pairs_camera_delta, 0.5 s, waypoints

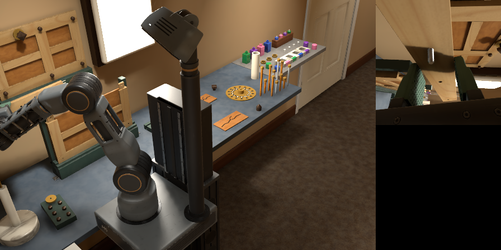R -642 -46 1453, -25 -44 86, -22 -84 -49, 45. Base. Camera 1964, -5 -83 -56

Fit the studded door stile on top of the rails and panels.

position x=+0 y=-1 z=+0 rotation rx=+0.1 ry=+0.0 rz=+0.0 grip=-10 | base forward=-72 left=+0 turn_left=-0.1
